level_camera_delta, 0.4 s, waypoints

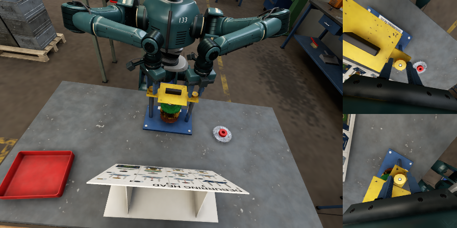R -27 497 533, 0 100 1, -63 -1 78, 37. L 161 497 519, 0 100 0, 96 0 27, 36. Base. Camera 713, 9 78 62, 99 -12 0

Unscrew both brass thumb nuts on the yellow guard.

R500499500499598501500 L500500500500598500500 B500500500
